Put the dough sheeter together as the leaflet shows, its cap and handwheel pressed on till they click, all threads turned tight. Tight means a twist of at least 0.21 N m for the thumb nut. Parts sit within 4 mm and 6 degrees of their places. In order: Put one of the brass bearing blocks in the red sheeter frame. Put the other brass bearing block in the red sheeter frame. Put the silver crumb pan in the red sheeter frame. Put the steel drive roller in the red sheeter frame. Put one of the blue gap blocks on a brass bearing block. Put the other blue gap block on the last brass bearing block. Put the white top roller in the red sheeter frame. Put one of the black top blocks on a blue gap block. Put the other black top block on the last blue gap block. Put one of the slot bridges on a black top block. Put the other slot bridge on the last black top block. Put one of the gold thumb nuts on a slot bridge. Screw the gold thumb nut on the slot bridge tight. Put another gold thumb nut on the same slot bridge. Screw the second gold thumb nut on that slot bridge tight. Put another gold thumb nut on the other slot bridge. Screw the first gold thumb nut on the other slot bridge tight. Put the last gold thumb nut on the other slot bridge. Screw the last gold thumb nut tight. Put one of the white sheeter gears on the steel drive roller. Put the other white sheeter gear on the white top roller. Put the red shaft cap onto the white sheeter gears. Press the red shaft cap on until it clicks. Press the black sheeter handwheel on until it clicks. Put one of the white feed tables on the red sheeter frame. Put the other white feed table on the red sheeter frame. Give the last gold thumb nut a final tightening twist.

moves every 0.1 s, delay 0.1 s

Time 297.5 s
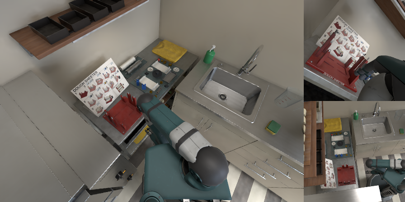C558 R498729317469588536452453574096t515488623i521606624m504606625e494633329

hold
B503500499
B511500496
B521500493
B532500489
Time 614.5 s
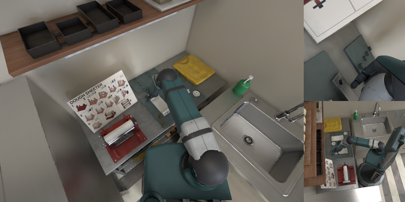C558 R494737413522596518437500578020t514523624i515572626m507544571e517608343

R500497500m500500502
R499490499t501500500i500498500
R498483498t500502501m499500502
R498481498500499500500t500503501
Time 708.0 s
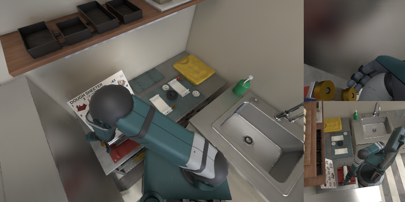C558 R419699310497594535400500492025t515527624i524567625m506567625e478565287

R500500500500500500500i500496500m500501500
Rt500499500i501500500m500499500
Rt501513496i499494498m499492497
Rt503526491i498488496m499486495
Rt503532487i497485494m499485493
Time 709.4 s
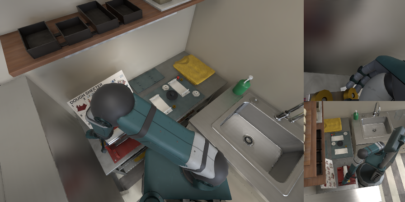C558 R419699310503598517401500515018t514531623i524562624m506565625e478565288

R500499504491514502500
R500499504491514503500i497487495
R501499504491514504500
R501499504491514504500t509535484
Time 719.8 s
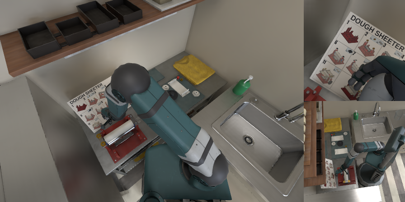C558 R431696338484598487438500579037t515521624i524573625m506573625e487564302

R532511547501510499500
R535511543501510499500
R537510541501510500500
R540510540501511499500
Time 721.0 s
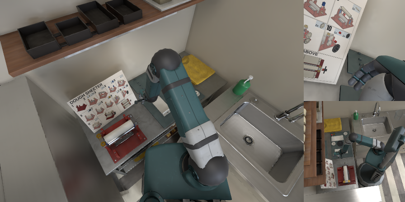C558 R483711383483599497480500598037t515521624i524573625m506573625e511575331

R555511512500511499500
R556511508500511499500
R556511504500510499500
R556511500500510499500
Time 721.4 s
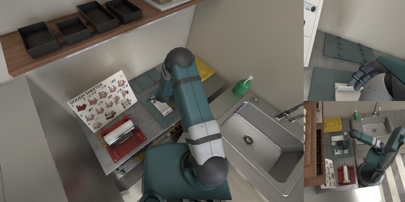C558 R506716387484599499497500600037t515521624i524573625m506573625e523578337

R556511497500511499500
R556511494500511499500
R556511492500511499500
R556511491500511499500
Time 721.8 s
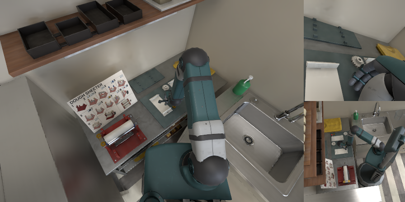C558 R530720386485599502513500599037t515521624i524573625m506573625e537582341

R552510491500510499500
R533506494500506499500
hold
hold
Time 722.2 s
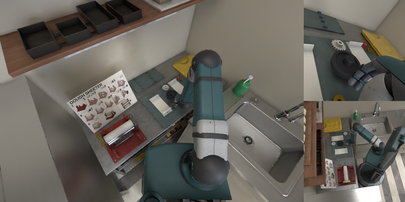C558 R546724383487599503525500597037t515521624i524573625m506573625e548585342

R501500500500500500500
R501502500
R500512501
R498522502
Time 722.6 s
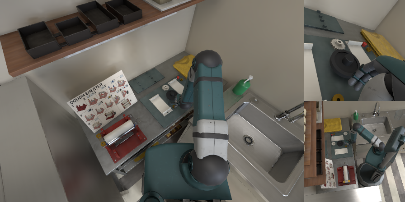C558 R547725383487599504525500597037t515521624i524573625m506573625e549585342

R498525502
R499522501
R500516501
R500510500
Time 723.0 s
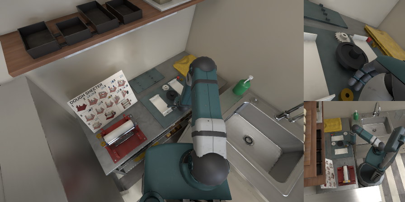C558 R546735384487599503525500597037t515521624i524573625m506573625e549594345

R499505500
R500502500
hold
Rt500505500i500496500m500495500
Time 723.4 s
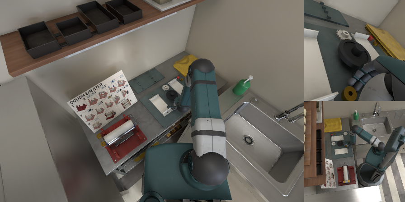C558 R546737384487599503525500597037t515521624i524573625m506573625e549597346

hold
Rt500505500i500496500m500495500
Rt500504500i500496500m500495500
Rt500504500i500496500m500495500
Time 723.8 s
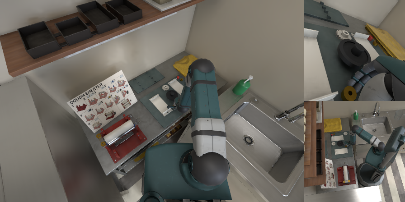C558 R546737384487599503525500597027t515527624i524568625m506568625e549597346

Rt500504500i500496500m500495500
Rt500500499i499500500m500499500
Rt500504499i499499500m500499499
Rt501509498i499497499m500497498
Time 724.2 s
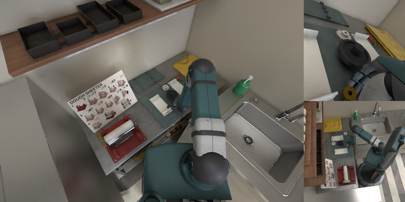C558 R546737384487599503525500597023t515527624i524566625m506565626e549597346

Rt501511497i500495498m500496498
hold
Rt500508498i500495499
Rt500506499i499496499m500497499
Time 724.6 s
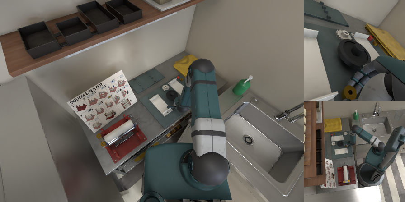C558 R546737384487599503525500597021t515530624i524566625m507564625e549597346

hold
hold
R500492500
R499483499
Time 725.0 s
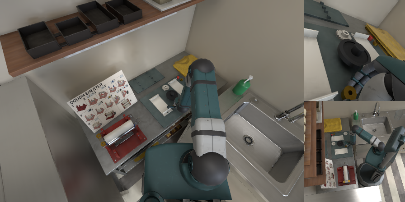C558 R546736384487599503525500597021t515529624i523566625m507564625e549597345

R493471496500498500500
R482464493500496500500
R468469489500493500500
R456479485500489500500t500509498
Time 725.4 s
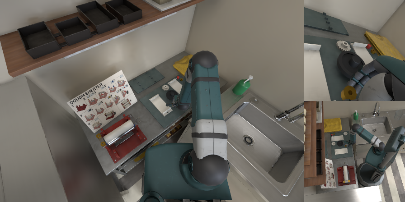C558 R541724382487599503521499598021t515529624i523566625m507564625e546586343

R451484483499488500500i500496499m499496499
R450484482499488500500t500510497i500495499
R450483479500487500500
R452482477500487500500
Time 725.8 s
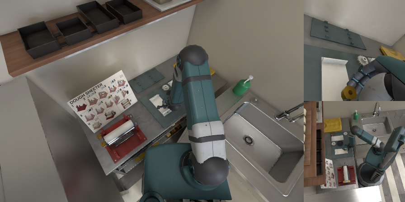C558 R521716374487599500502500600020t515530624i524566625m506564625e534577338

R454480475500488501500
R455478473500488501500
R457477471500487500500
R459478469499487500500
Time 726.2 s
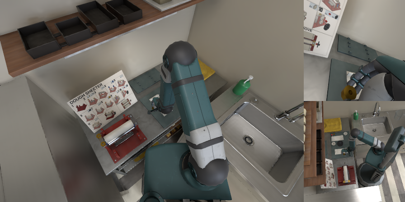C558 R502707363487599498483500599020t515530624i524566625m506564625e521569331

R460477467499487501500
R462477465500487501500
R464477463500487501500
R466478462499487500500
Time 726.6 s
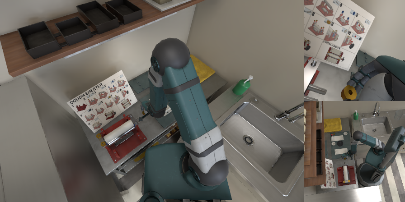C558 R486697348488599496465499593020t515530624i524566625m506564625e512559319

R469484464499488500500
R473491469500489501500
R483497481
R493499493499498500500
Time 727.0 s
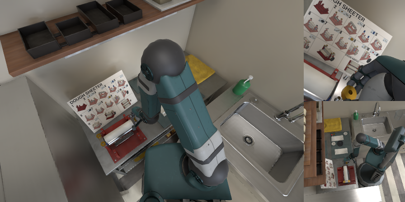C558 R475691335488599494449499586020t515530624i524566625m506564625e506552308

hold
hold
R501507499501501502500
R502513498
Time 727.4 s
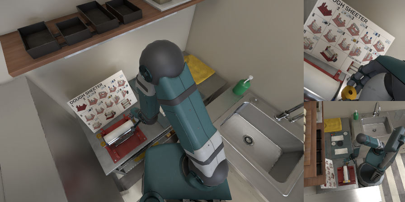C558 R474692334488599493449500586020t515530624i524566625m506564625e505552306

R501512499501501502500
R500507500t500507499
R501503500t500505499i499496499m501497499
hold
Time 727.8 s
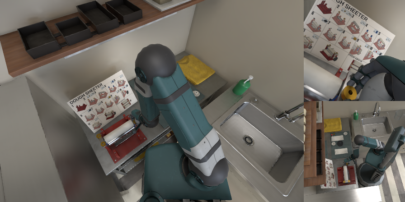C558 R474696333486599495450498587021t515529624i524566625m506564625e502557310

R500500500m500497499
hold
R500500500
R500501500
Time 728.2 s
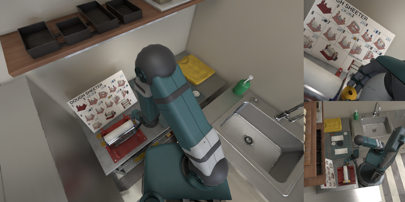C558 R474696334486599495450498587021t515529624i524566625m506564625e502557310

R500503500
R500503500
R500503500t501505499i500497500
Rt500502500i500499500m500499500
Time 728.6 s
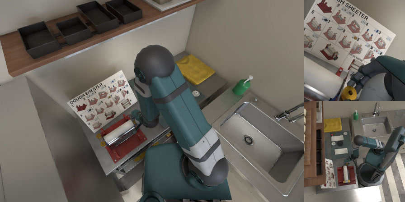C558 R474697334486599495450498587021t515529624i524566625m506564625e501558311

Rt500499500i500501500m500501500
R500501499t500497500i500503500m500503500
Rt500496500i500504500m500504500
hold
Rt500497500i500501500m500503500
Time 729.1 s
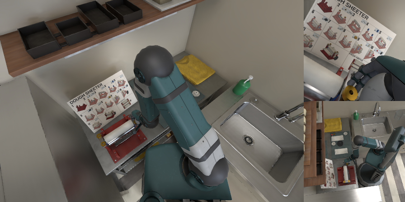C558 R474698333486599495450498587027t514526624i524569625m506567625e501559311

hold
R500500500500499499500t501499500
R498499500501494495500
R496497500503488492500
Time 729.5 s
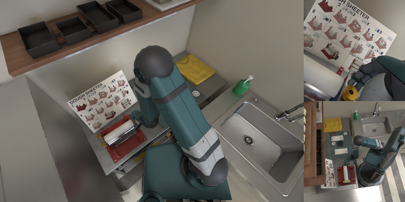C558 R474698333488599494449498586031t515524624i524570625m506570625e501559311

R497498500505486492500
R498499500505488493500
R499500500503493496500
hold
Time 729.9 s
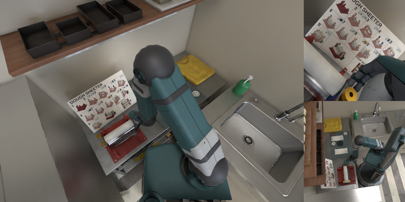C558 R473697334499600500434500575031t515524624i524570625m506570625e501557309

hold
R500500499500500500500
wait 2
R508499507500503500500t500501500i500499500m500499500
R513499513500505500500
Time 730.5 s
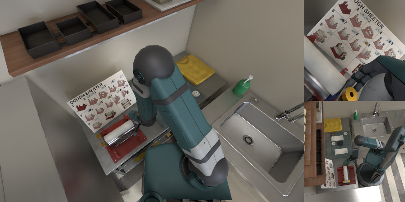C558 R474697334500600500433500575031t515524624i524570625m506570625e501557309

R507500513
R495500508
R482500493500495500500
R475500478500490500500
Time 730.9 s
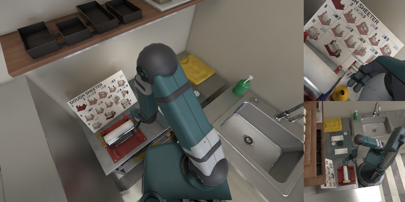C558 R474697338500600500436500577030t514524624i524569625m506569625e503557310

R487500474500492500500
R505500480500498500500t505506500
R523500501500505501500t501502500
R530500521500511500500
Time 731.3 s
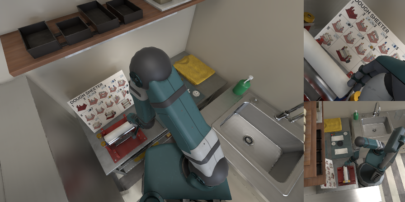C558 R472697329500600500430500571031t516525625i524569625m507572626e500557307

R516501525499508500500
R495501519500502500500m500497499
R478500500500495500500i499497500
R473500481500491499500i500499500
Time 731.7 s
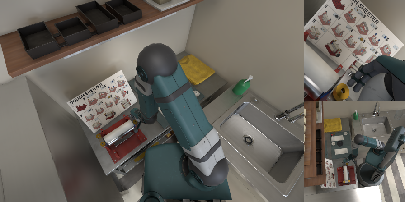C558 R474697337499600500436500577029t515525625i524569625m506569625e502557311

R487499474500492500500
R505500480t505506499
R523500501500505501500t502502500
R530500521500511501500
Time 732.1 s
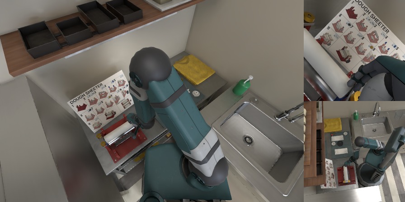C558 R472697330500600500430500571030t515525624i524568625m507571626e499557307

R516501525499508500500t499500500
R496501519499502499500i498495499
R478500500500495500500
R472500481501490500500
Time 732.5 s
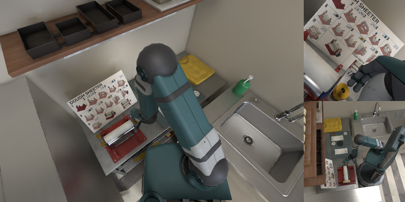C558 R474697337500600500436500577029t515525624i524569625m506569625e502557311

R486499474500492500500t504502500
R506500480500498500500t506506499
R524500501500505501500t502502500
R530500521500511500500
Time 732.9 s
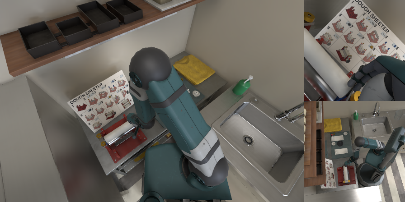C558 R472697330500600500430500571030t516525624i523569625m507572626e499557307

R516501525499508500500m499494499
R495501519500502500500t499500500
R478500500500495500500
R473500481500491499500
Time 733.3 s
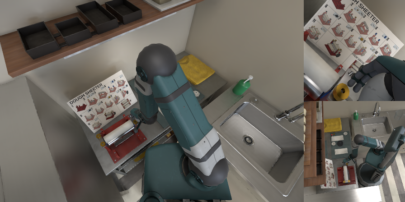C558 R474698337499600500436500576029t515525624i523569625m506569625e502557311

R486499474500492500500t504502500
R505499480t505506499
R523500501500505501500t502502500
R530500521500511501500
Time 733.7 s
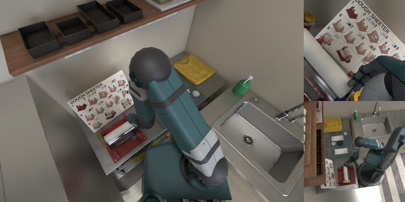C558 R472697330500600500430500571030t515525624i523569625m507571626e499557307

R516501525499508500500
R496501519499502499500t499500500
R479500500500495500500
R473500481501491500500
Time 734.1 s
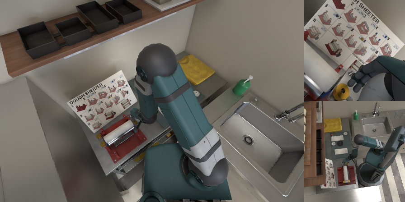C558 R474698337500600500436500576029t515525625i523569625m506569625e502557311

R486500474500492500500
R505500480500497500500t505505499
R523500501500505501500t502502500
R532500520500511501500
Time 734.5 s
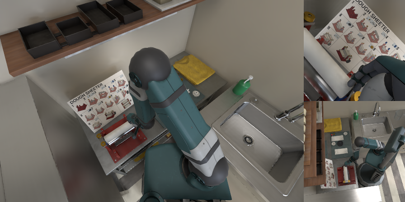C558 R472698329500600500430500571030t515525624i523569625m507571626e499557307

R525501518499509500500
R513500507i499494499
Ri499493499
R501500500
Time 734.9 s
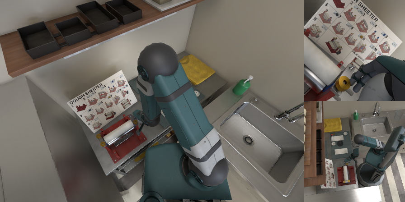C558 R479698335499600500437500578030t515525625i524572626m506569625e503557311

R499501502i500494499
R492500507500499500500
R483500510500498500500
R474500497500494500500i500499500
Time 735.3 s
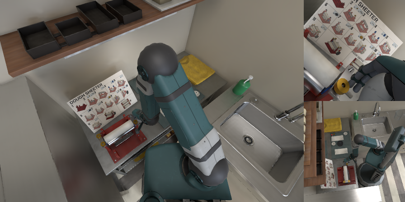C558 R477698337500600500437500577028t515525625i524566625m506569625e503557311

R472500480500490500500i500502501
R486500474500492500500i500503501
R506500480500498500500t504506499
R523500501500505501500t501502500i500501500
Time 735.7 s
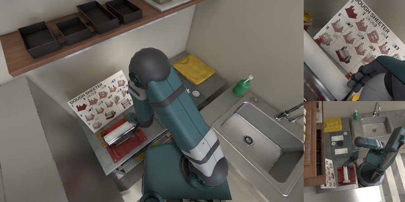C558 R470698330500600500429500570030t515524625i524568626m506569625e499557308

R530500522500511501500
R516501526
R496500519i499495499
R478500499500495500500
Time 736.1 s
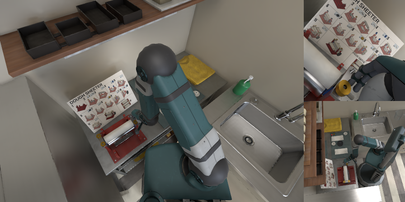C558 R476698337499600500436500577029t516525625i524570626m506569625e502558311

R473500480500490499500
R487500475500492500500
R505500480t504505499
R523500501500505501500
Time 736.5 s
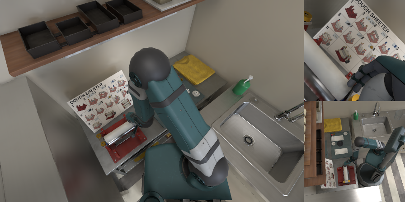C558 R470698330500600500429500571030t515524625i524569625m506569625e499558308

R530500521500511500500
R516501525499508500500
R496500519500502500500t499499500
R478500500500495500500
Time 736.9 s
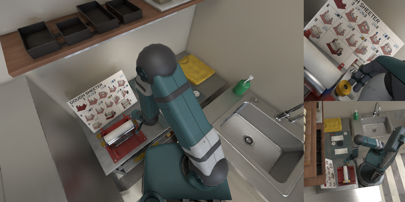C558 R476698336499600500436500577029t516525624i524570626m506569625e502558311

R473500481500491499500
R487500475500492500500
R506500480t505506500
R523500501500505501500t502503500
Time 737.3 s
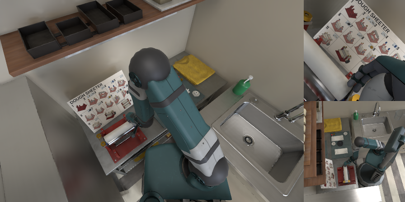C558 R470698330500600500429500570030t514523624i524569625m506569625e499558308

R529500521500511501500t501501500
R516501525499508500500
R496500519
R478499500500495500500
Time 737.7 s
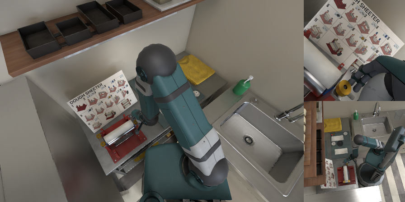C558 R476698336500600500436500577029t516525624i524570626m506569625e502558311

R473500480500490500500
R486500474500492500500t503502500
R506500481t504506500
R524500502500505500500t501502500
